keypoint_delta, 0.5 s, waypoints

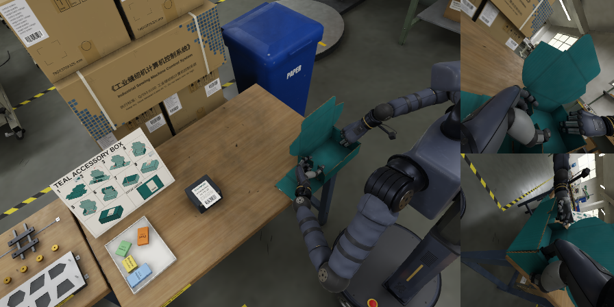R 358 1217 942, -26 88 41, -81 4 -59, 6, tips 15 35 124, 23 57 124, 6 55 123, -10 44 54, -22 42 51. L 203 1176 809, 77 14 62, 63 0 -78, 34, tips 18 -13 125, 15 -81 126, 7 -44 73, -9 -40 65, -21 -40 58. Base. Camera 2047, -11 79 60, 99 14 0

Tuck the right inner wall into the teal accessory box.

R507498501497505489507504496t501513495i500500500m500496498r500500502l501500500 L499502500503501497497501504t497501500i500500500m500500499r500500500l501500499
